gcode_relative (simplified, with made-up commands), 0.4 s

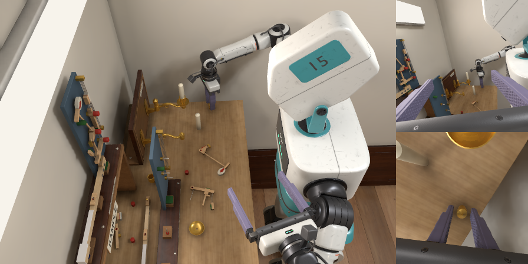R 370 -497 29, 0 0 -100, 35 -94 0, 38. L 245 212 466, 36 -93 -7, -93 -36 -5, 128. Base. Camera 338 705 1275, 5 -64 -77, -100 -1 -6

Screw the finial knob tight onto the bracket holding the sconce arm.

T1 G91 G1 X1.3 Y1.3 Z6.9 A0.0 B0.1 C1.8 S0.0
